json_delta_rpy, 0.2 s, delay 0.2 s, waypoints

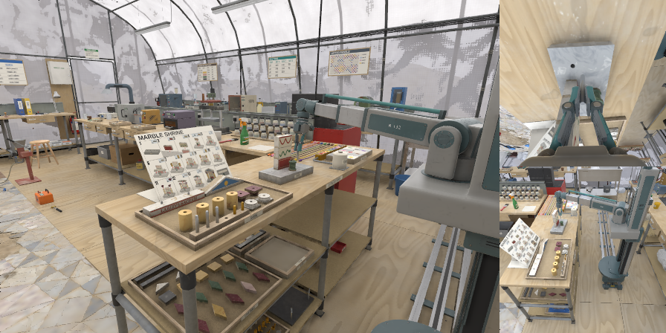R 728 -153 996, 1 20 -98, -100 9 0, 9. Base. Camera -16 1086 1294, 64 -72 -27, -75 -66 0

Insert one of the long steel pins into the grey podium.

{"arm": {"position": {"x": 22.5, "y": -8.0, "z": -24.2}, "rotation": {"roll": -0.3, "pitch": -0.3, "yaw": 0.2}, "grip": 0.00}, "base": {"forward": 0.0, "left": -0.6, "turn_left": 0.0}}
